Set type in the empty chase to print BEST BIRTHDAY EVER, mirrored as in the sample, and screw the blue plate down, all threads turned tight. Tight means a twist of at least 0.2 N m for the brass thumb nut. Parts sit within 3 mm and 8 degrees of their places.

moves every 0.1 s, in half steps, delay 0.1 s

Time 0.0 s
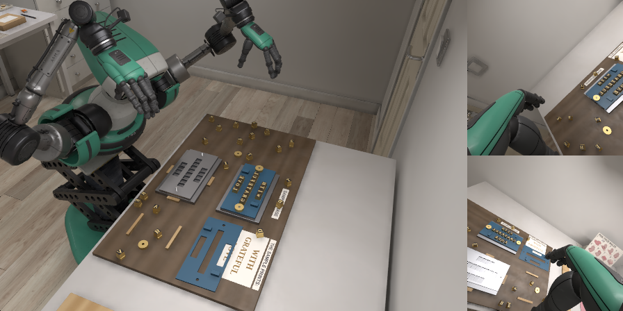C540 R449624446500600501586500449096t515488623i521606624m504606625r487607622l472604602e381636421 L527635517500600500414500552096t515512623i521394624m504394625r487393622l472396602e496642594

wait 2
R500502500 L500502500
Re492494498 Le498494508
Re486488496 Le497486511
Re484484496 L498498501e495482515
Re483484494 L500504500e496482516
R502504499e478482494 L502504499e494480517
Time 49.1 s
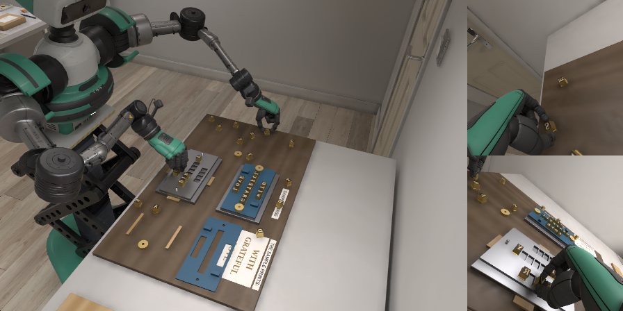C540 R468698471510599498592490463003t516534624i516558626m506545563r490543556l478542551e415643400 L542701531500600500400500492011t515471624i515435626m507457574r490460566l479461560e469630598

R498500501
Rt500509497i501491497 Lt500498501i500503500
Rt500503499i500497499 Lt500496500i501506500
Rt500499500i500501500
Rt500498500i500501500 Lt500495500i501506500
Rt500498500i500501500 Lt500496500i500504500
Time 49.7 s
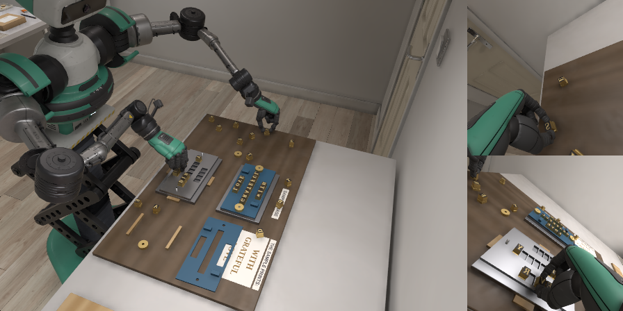C540 R468698471510599498592490463005t515533624i516560626m506545563r490543556l478542551e415643400 L542701531500600500400500492005t515468624i516440626m507457574r490460566l479461560e469630598

Rt500497500i500502500 Lt500499500i500503499
Rt500495500i499506499m500500502r500499501l500499501 Lt500495498i500507497m500500499r500500499l500500499
Rt500497500i499505499r500500503 L500500500t501491497i502511496m500500497r500500497l500500497
Rt500499500m500499507r500499504l500499504 Lt501488496i502511496
Ri500501500m500499504r500500505l501497505 Li502511496m500500497r500500497l501500497
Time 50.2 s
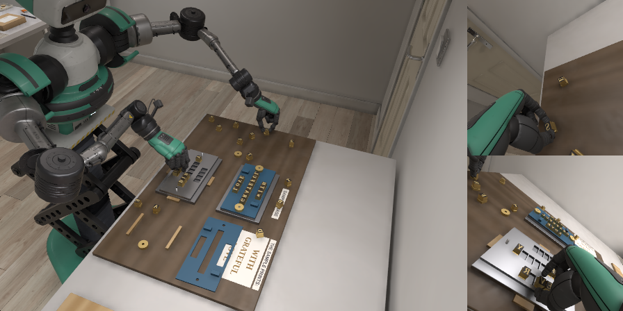C540 R468698471510599498592490463012t515528624i515565625m506545564r490542558l478541552e415643400 L542701531500600500400500492003t515467624i516442625m507457573r490460564l479461558e469630598

R500496500m500499507r500498506l501499506 L500494500m500500497r500500497l501499497
R500482500i500499500m500500505r500500504e504486500 L500474500m500500497r500500497
R499468498500498500500m500500505l500501503e501480497 L499450498500502500500m500500497r500500497l500500498
R498462497500492500500r500500502l500500502e491476489 L494442494500508500500m500500497r500500497l500500498
R493466492500482500500m500500502 L488446488500518500500
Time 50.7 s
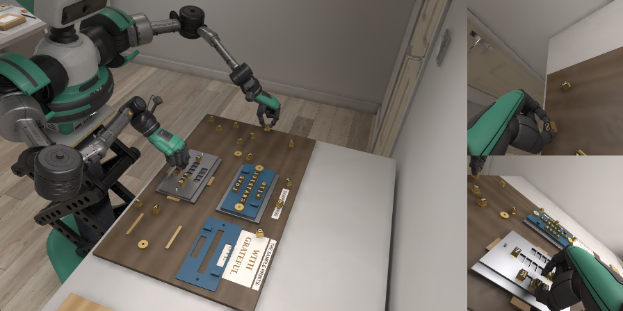C540 R468694471510599498593490464011t515528624i515566625m506543573r490542564l478540558e415641400 L542694530500600500400500493003t515467624i516442625m507457568r490460560l479460554e469629599

R487480487499462503500 L478468478500536500500m500500497r500499498l500499498
R483494480499444503500r500499501 L470488469500554500500
R480500474501428502500 L461498458500570500500m500500497r499499498
R476500470502416503500e389466449 L455500452500580500500
R476498470500416504500 L453500451498582501500m500499498r499499499l500499499
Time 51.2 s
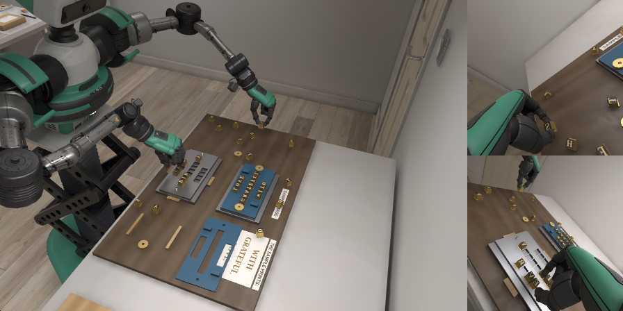C540 R464691466508600501599492511011t515528624i515566625m506543574r490540566l478539559e400635389 L534689523501600501407500538003t515467624i516442625m507456564r490459557l479459552e465627603

R479498473501422502500 L456500454498578501500e500496500
R483498475501426502500e448472487 L460500456498574501500
R485498474500430500500e468474493 L461500458500572500500r500498499
R485498474500430500500e482490497 L461498458501572502500
R482500473499428503500e497502499 L460500456501574502500
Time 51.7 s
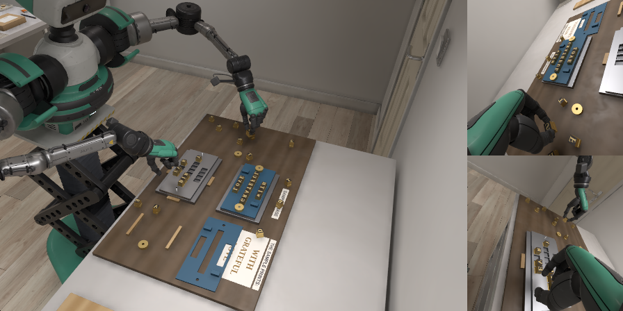C540 R459690460504600504569494572011t515528624i515566625m506543574r490540566l478539559e382627383 L523689511501600500453500588004t515467624i516442625m507455563r490458556l478458551e466627603

R480500474499422503500 L459498454498576501500
R479500473498416501500 L455502452498582501500
R478498471498412501500 L453498449500588500500
R476500470498410501500e543504510 L451500448500590500500
R476500470497408499500e553500515 L451500448500590500500
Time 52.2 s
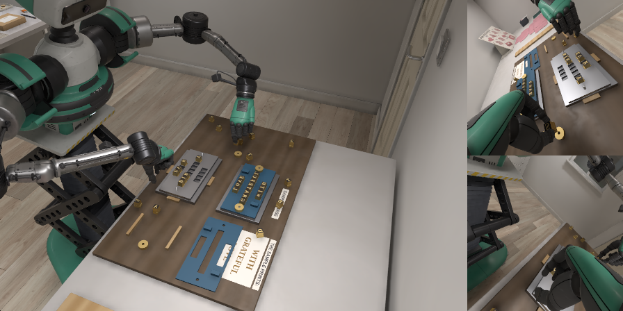C540 R453690452500600504503496600011t515528624i515566625m506543574r490540566l478539559e385629383 L511689498501600500525500597003t515467624i516442625m507455563r490457556l478458551e473631591

R474500469497408499500e551500516 L451500448500590500500
R474500469496408500500e550500517 L450498446500590500500
R474500469495410499500e548498518 L450500446501590502500
R474500469495410499500e542490517 L452498447500590500500
R476502470496416500500e534486515 L452498447500588500500
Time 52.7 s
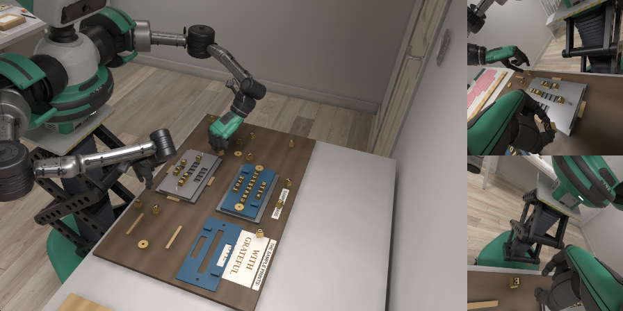C540 R447690444500600502428499570011t515528624i515566625m506543574r490540566l478539559e397629387 L498689484500600500589500546003t515467624i516442625m507455563r490457556l478458551e480634566

R480500474497428499500e526488513 L452498450500588500500
R486510480497446499500e517496509 L455498455500580500500
R490522487497464499500 L462500460502568499500
R494522494497482499500 L473508470502550499500
R496510498498494501500 L483522482500532500500
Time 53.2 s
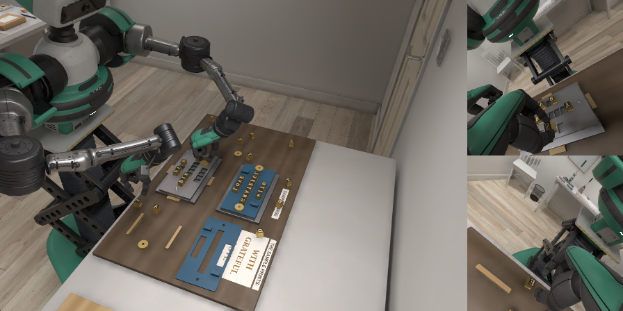C540 R443693439501600501403501526011t515528624i515566625m506543574r490540566l478539559e402627390 L487689471500600500597500477003t515467624i516442625m507455563r490457556l478458551e478633539

L491520493500516500500
R501498502
L500500500
hold
hold
R499504498 L499500498
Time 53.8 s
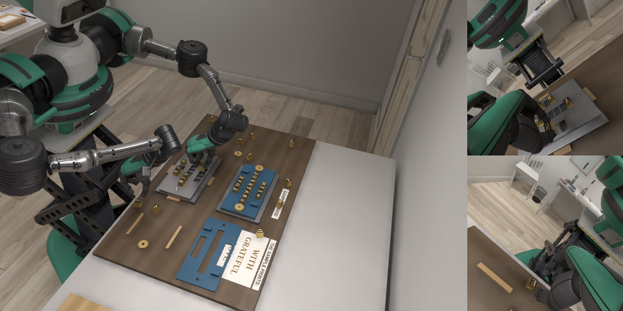C540 R443694439500600500403500525011t515528624i515566625m506543574r490540566l478539559e403628390 L485692470500600500594500466003t515467624i516442625m507455563r490457556l478458551e476635533

R499508498 L497504499497498499500
R498510497 L498506501497496499500
R499510498 L500506500
R499510498 L500506500
R498510497 L500506500
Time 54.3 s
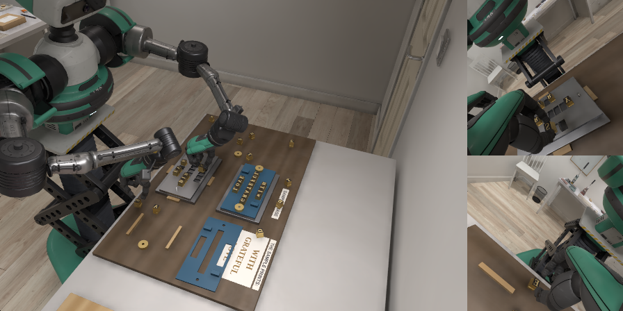C540 R443696439500600500403500525011t515528624i515566625m506543574r490540566l478539559e403629390 L485694469500600499595500468003t515467624i516442625m507455563r490457556l478458551e476636534

R498510497 L500506500
R500510500 L498508501
R500512500 L498508501e501496497
R498512501 L501508502
R498510501 L500506500
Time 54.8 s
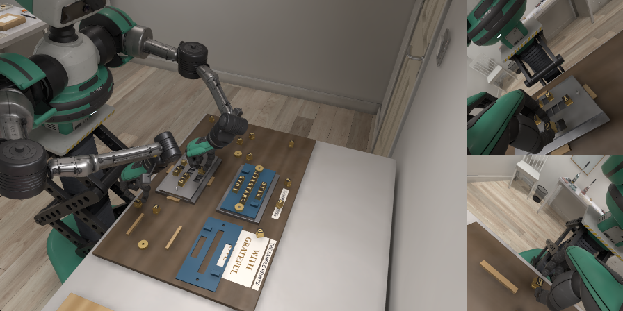C540 R442699438500600500403500525011t515528624i515566625m506543574r490540566l478539559e403630390 L485696469500600499595500468003t515467624i516442625m507455563r490457556l478458551e476636533

R500508500 L499508498
R500506500 L500510500
L500508500
hold
L498500501
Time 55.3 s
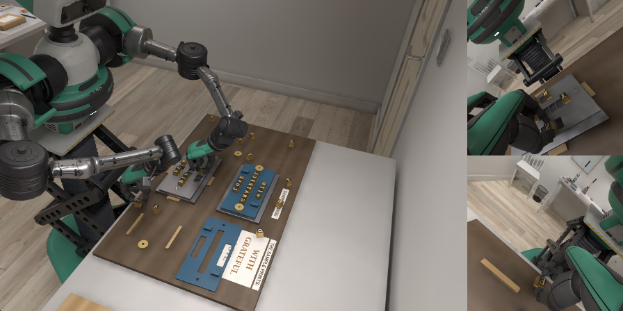C540 R442701438500600500403500525011t515528624i515566625m506543574r490540566l478539559e403631390 L485698469500600499595500468003t515467624i516442625m507455563r490457556l478458551e475637533

R500500500
hold
Rt500505500i500496500 Lt501494499i501505499
Lt501500500i500501500
Ri500496500 Lt500501500i500499500
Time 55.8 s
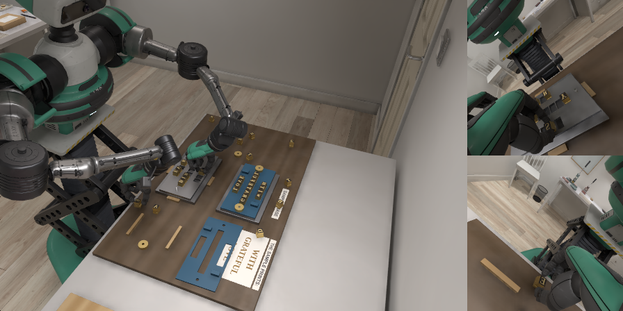C540 R442701438500600500403500525010t515529624i515565625m506543574r490540566l478539559e403631390 L485698469500600499595500468004t515467624i516442625m507455563r490457556l478458551e475637533

Rt500504500i501495500 L500500500t500502500i500499500
Rt500504500 Lt500502500i500498500
Rt500500499i500499500 Lt500503500i500497500
Rt500504498i500496498m500500499r500500499
Rt501509497i501491497m500500497r500500497l501500497 Lt500501500i499496500m500501503r500501502l500501502
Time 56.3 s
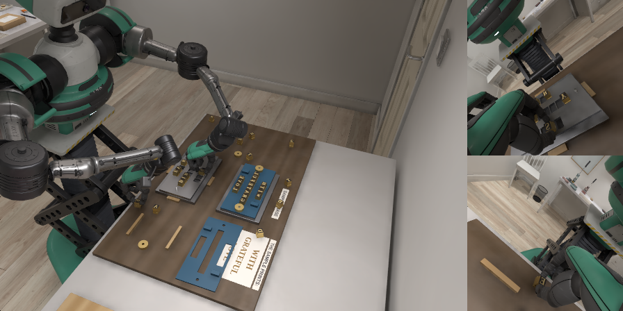C540 R442701438500600500403500525004t515533625i516561626m506543574r490540566l478539559e403631390 L485698469500600499595500468008t515470624i516439626m507455563r490457556l478458551e475637533

Rt501512497i502489497 Lm500501507r500502506l500502505
Rt501511497m500500497r500500497 Lm499500505r500501505l500501504
R500486500i502490497m500500497r500500497l501500498 L500490500m499500503r500501503
R500462500m500500497l500500498 L500472500m500500502r500502503l501501503
R501442502499504498500m500500497r499500497l500500498e492472495 L506464503500496500500m500500502r500502504
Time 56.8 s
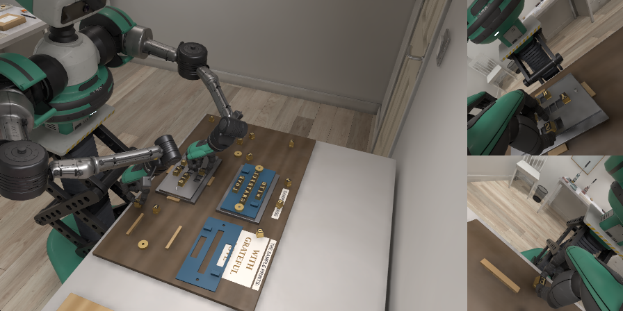C540 R442700438500600500403500525002t515534624i516560626m507544570r491540562l479539556e403630390 L485698469500600499595500468011t515471624i515435626m506456568r490459561l478460555e475637533

R503436505499514498500m500500497r499500497l500500498 L518468510498488501500m500500502l501501503
R507452512500530500500 L540478525497472502500m500500502
R514476520501548502500m500500497r500501497l500501498 L568490541496454500500m500500502r500499501l500500502
R519494528501566502500 L594498556493438500500m500500502r500499501e518498570
R523500535500580500500i501490496m500500497l500501498e475500489 L609500566491426501500m500500502e516498579
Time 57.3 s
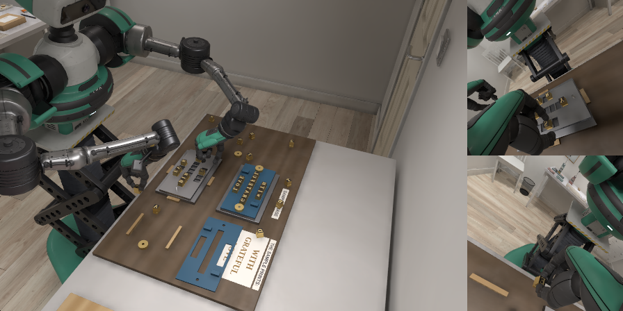C540 R444688440501600500411501545002t515534624i516560626m507544566r490540559l479540553e400626389 L493691474500600497599500488011t515471624i515435626m506457571r490460565l479461559e478635540

R526498536500588500500e466498485 L618498570490420499500m500500502
R526498536502590499500m500501498r500501499l500501499e464500486 L619498571491418496500
R524500537502590499500e459500485 L619498571491418493500
R524500537500590500500e460498487 L619500571493418492500
R526500536499590498500r500502499e461496488 L620498569493418492500
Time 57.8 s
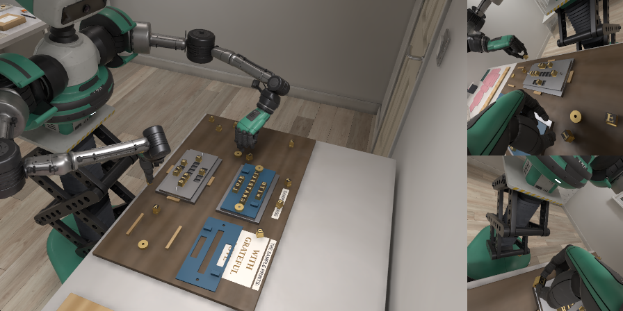C540 R451688450500600499468501595002t515534624i516560625m507545563r490542556l478541551e393626386 L524691492506599491582500557011t515471624i515435626m507457574r490460566l478461560e480635560

R526500536501590497500e464490491 L620498569495418491500
R523500535501588497500 L609500563497424490500
R522498533501584497500 L593500552497436490500
R521500532501580497500 L577504540498448492500
R520500530500574500500 L553512527499464494500
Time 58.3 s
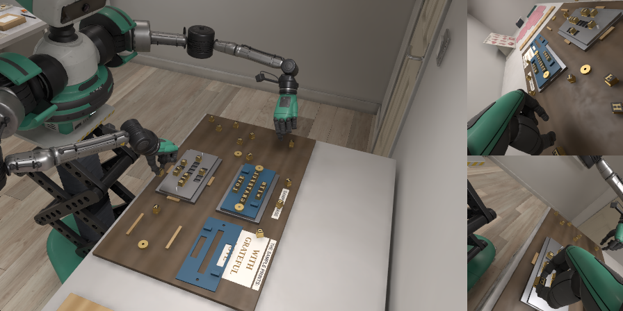C540 R457688459500600499546501589003t515534624i516560625m507545563r490543556l478541551e386623384 L554691510518598495526500597011t515471624i515435626m507457574r490460566l478461560e480635567

R518500531500572500500e526508505 L531522514500478496500
R522500533499576498500e544530511 L517518506501490497500
R526498536499586498500
R528496535499590498500 L502500499501500497500
R526498536498590497500
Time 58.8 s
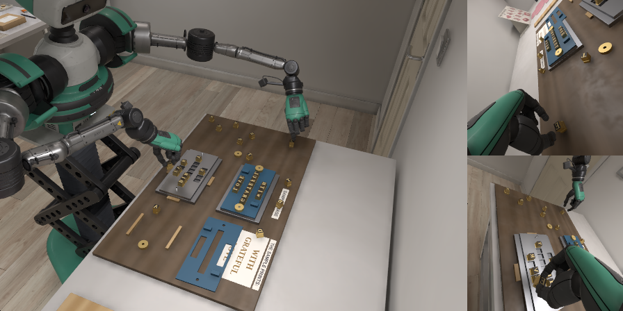C540 R463688467498600500593502537003t515534624i516560625m507545563r490543556l478541551e396626387 L563695514521598498507500600011t515471624i515435626m507457574r490460566l478461560e480637565

R525498534498584497500
R523498531499574498500e594510568
R515508521499556498500e569508557
R508520514497536499500
R504518507498518501500
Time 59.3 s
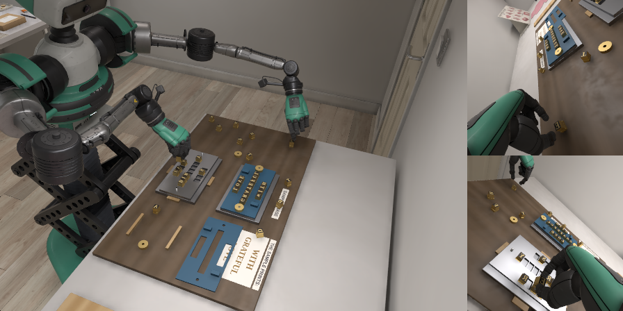C540 R469688475500600501595500468003t515534624i516560625m507545563r490543556l478541551e419630402 L563695515521598499507500600011t515471624i515435626m507457574r490460566l478461560e480637566

R501510502500506500500
hold
hold
hold
R498502501t502511497 L498502501
R498506501 L496506500500502500500
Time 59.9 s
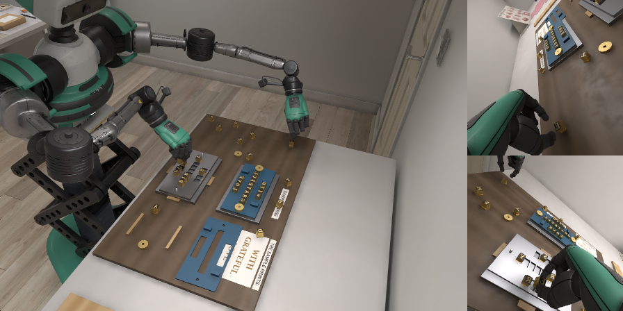C540 R470691476500600500592500461003t515534624i516560625m507545563r490543556l478541551e422632405 L563695514521598499507500600011t515471624i515435626m507457574r490460566l478461560e480636566

R498508501 L496510500500504500500
R500508500 L496510500500504500500
R500508500 L496510500500504500500
R500508500 L496510500
R500508500 L497510499
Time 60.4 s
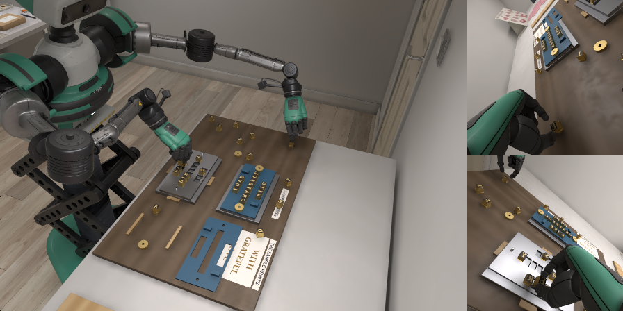C540 R470693476500600500592500461002t516535624i516560625m507545563r490543556l478541551e422633405 L562697514521598498510500600011t515471624i515435626m507457574r490460566l478461560e480638566

R500508500 L500510500
R500508500 L500510500
R498508501 L500512500
R498508501 L500510500
R500510500 L500508500
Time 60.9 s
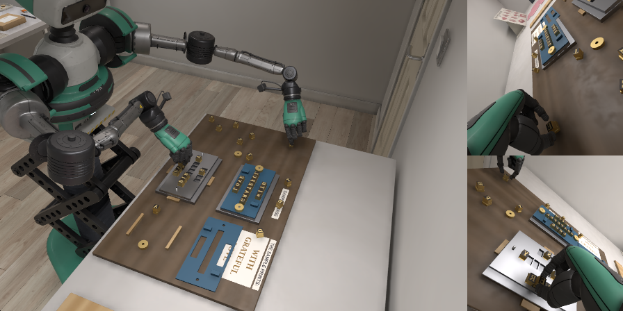C540 R470696476500600500592500461002t516535624i516560625m507545563r490543556l478541551e422634405 L562700514521598498510500600011t515471624i515435626m507457574r490460566l478461560e479639565

R499510498500502500500
R500498500500500500500 L500498500
L500496500
hold
hold
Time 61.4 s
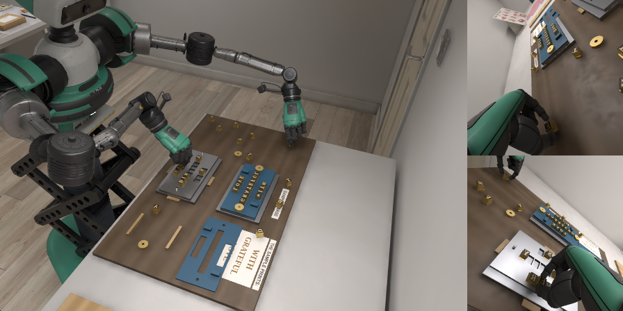C540 R470696476501600500592500461002t516535624i516560625m507545563r490543556l478541551e422634405 L562701514521598498510500600011t515471624i515435626m507457574r490460566l478461560e479640565

hold
hold
R499488498
R499478498
R498482501
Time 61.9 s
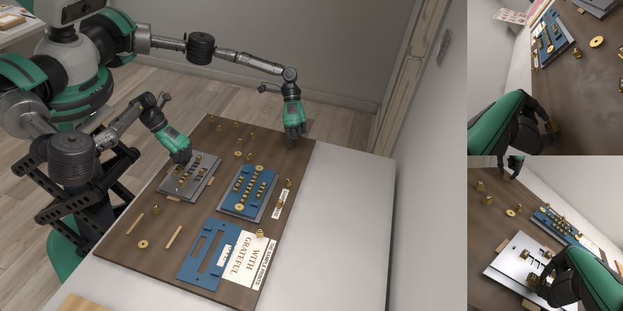C540 R470695476501600500592500461002t516535624i516560625m507545563r490543556l478541551e422634405 L562701514521598498510500600011t515471624i515435626m507457574r490460566l478461560e479640565

R498494501
hold
hold
R500500500496500500500
R500504500489498502500
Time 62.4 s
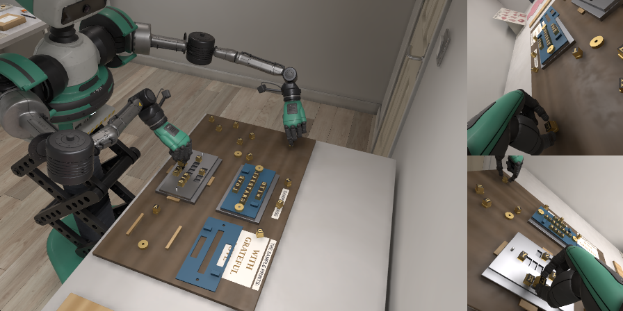C540 R470693476500600500592499461002t516535624i516560625m507545563r490543556l478541551e422633405 L562701514521598498510500600011t515471624i515435626m507457574r490460566l478461560e479640565

R500508500489496502500
R500510500
R500510500
R500512500
R500512500
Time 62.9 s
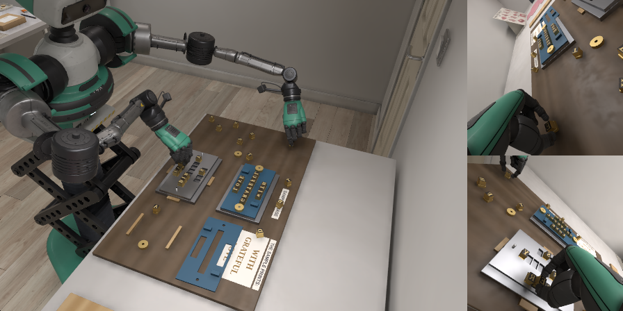C540 R470696476500600494593498462002t516535624i516560625m507545563r490543556l478541551e424634407 L562701514521598498510500600011t515471624i515435626m507457574r490460566l478461560e479640565

R498510501
R500506500
hold
hold
hold
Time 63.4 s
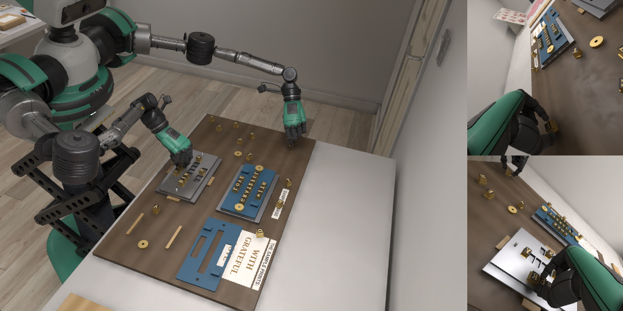C540 R470698476500600494593498463003t516535624i516560625m507545563r490543556l478541551e424635407 L562701514521598498510500600011t515471624i515435626m507457574r490460566l478461560e479640565

L500502500501502502500
hold
L499502498
L498500501
R498500501
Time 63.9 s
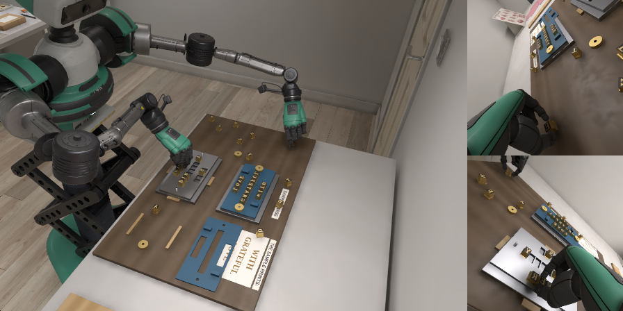C540 R470698476500600494593498462003t516535624i516560625m507545563r490543556l478541551e424635407 L562701514521598498511500599011t515471624i515435626m507457574r490460566l478461560e480640563

Rt500511496
Rt500508498i501493498 Lt500497500i500504500
Rt500503499i500497499 Lt499495500i500506500
Rt500499500i500501500 Lt500495500i501506500
Rt500499500i500501500 Lt500495500i501507500
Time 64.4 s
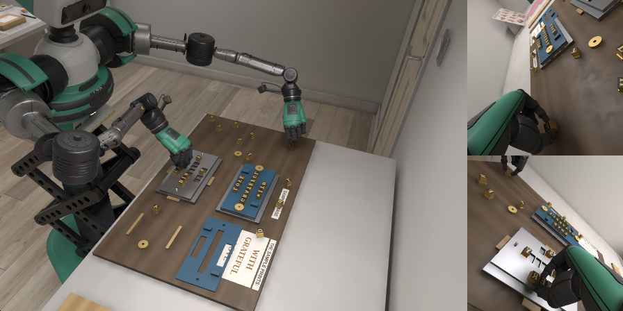C540 R470698476500600494593498462003t516534624i516560625m507545563r490543556l478541551e424635407 L562701514521598498511500599006t515468624i515439626m507457574r490460566l478461560e480640563

Rt500498500i500502500 Lt500499499i500503499
Rt501498500i500502500 Lt501495499i501506498l501500499
Rt501497500i500503500 Lt501491497i502510496m500500497r500500497l501500497
Rt500497500i500502500m500500502r500499502l500499501 Lt501487496i502511496
R500496500m500497504r500496504l501497503 L500494500m500500497r500500497
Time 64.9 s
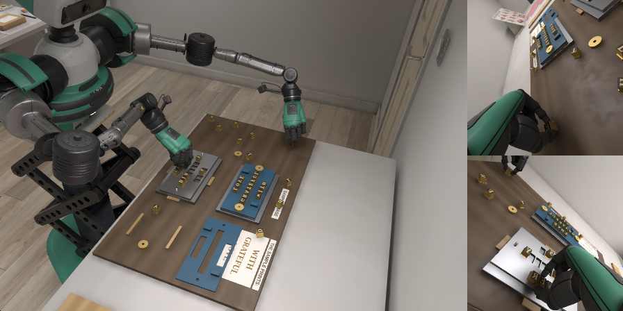C540 R470698476500600494593498462008t516531624i516564625m507545563r490543556l478541551e424635407 L562701514521598498511500599003t515467624i516442625m507457572r490460564l479461558e480640563

R500482500t499498500m500499508r500499505l501498505 L500474500i501511496m500500497r500500497l501500497
R501466497m500499507r500499503e499480498 L497450499m500500497
R508464490500496500500i499501500m500501505r499501505e492474486 L486438492500494500500i502512496m500500497r500500497
R518472480500494500500m499501503l500500502 L470442481500486500500m500500497r500500497l500500498
R532484465502492499500m499500502 L449466469500476500500
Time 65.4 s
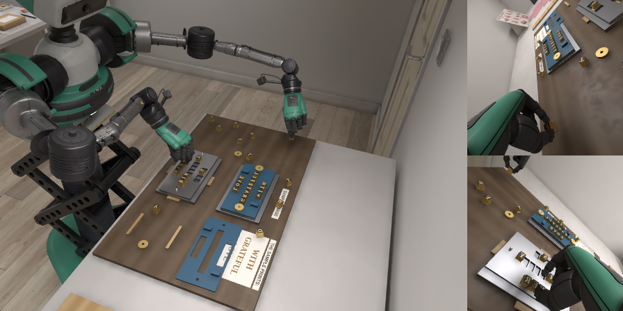C540 R471692474500600494593498464011t516528624i515565625m507543571r490541562l479539556e423632406 L560691513521598499508499600003t515466624i516441625m507456568r490460560l479461555e479636569

R545492450503488501500m500500502r500500502l500500502 L433486458500468500500m500500497r500499497l500499498
R554498438503484501500m500500502 L418498448498462501500e480472565
R564498427502482499500l501500502 L409500440498458501500m500500497l500499499
R572500421502480499500r500499501e462490471 L402500437498454501500
R574500417502478499500 L400500436499454503500m500499498r499499499l500499499
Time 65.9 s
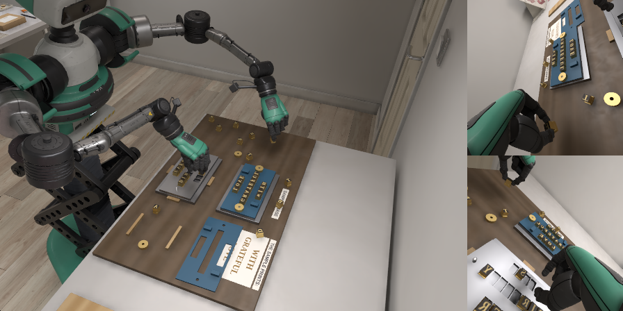C540 R485691459500600496597499477011t515528624i515566625m506543574r490541565l479539559e414630397 L541688501521598506475499597003t515466624i516441625m507456564r490459557l479460552e475629587

R576498416502478499500 L402498437499454503500e504486491
R578500412503478501500 L400500436501450502500
R587500404503476501500 L394498430500444500500r500498499l500499499
R593498398502476499500e512500509 L388496424499442498500
R596498395502474499500e528504520 L383498423499440498500
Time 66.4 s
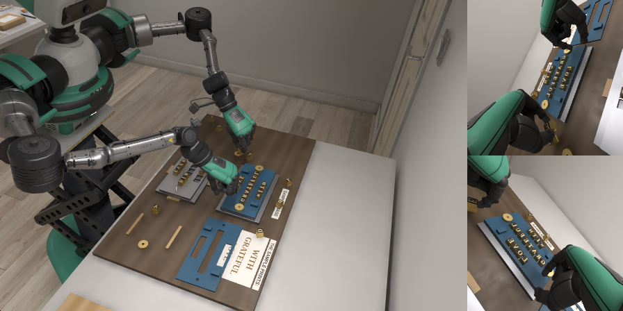C540 R507691435499600497600501498011t515528624i515566625m506543574r490540566l479539560e409629394 L513688484515598514435499576003t515466624i516441625m507455563r490458556l478459551e477625582

R593496401503476498500e539514530 L386498425500442500500
R580498415502478499500e546522538 L395500432500448500500
R563504433502482499500e546522543 L414506444500456500500
R542518457502488499500 L440518461500470500500
R523522480499494498500 L466518478500482500500
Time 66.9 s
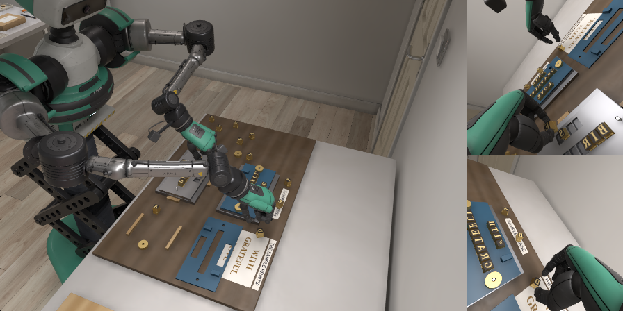C540 R527691412499600500599501517011t515528624i515566625m506543574r490540566l479539560e420633402 L486689467508598519408500539003t515466624i516441625m507455563r490457556l478458551e480626552

R509516495 L484512493t502489496
hold
hold
hold
hold
hold
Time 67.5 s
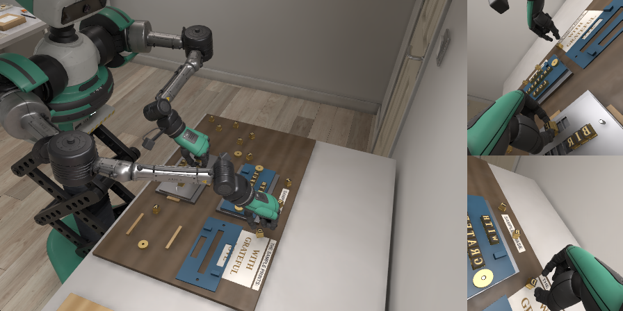C540 R529694411500600499598501519011t515528624i515566625m506543574r490540566l479539560e423635406 L483691465507598519406500534003t515466624i516441625m507455563r490457556l478458551e480628546

R499502503 L503504501
R500506504 L503508501499500498500
R500510504 L503510501
R500512504 L502508499
R498512504 L502508499
R498510504503500501500 L499506498
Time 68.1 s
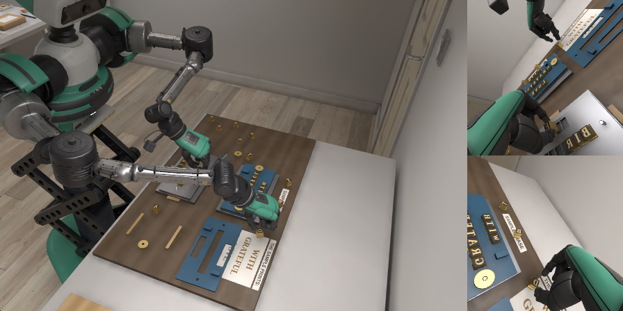C540 R529696411500600499598500519011t515528624i515566625m506543574r490540566l479539560e423636406 L484693465508598519406501534003t515466624i516441625m507455563r490457556l478458551e480629546

R499510503 L498506501
R501510502 L498508501
R501510502 L498508501
R500510500 L500508500
R497512499 L500508500
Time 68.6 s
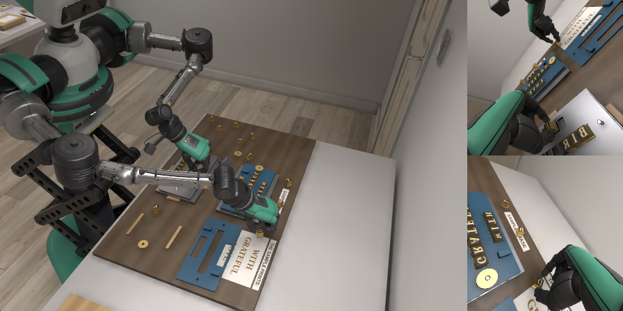C540 R529699412499600500598501519011t515528624i515566625m506543574r490540566l479539560e423638407 L484696465508598519406501534003t515466624i516441625m507455563r490457556l478458551e480630546

R497510499 L500508500
R500506500 L500510500
L498508501
hold
hold
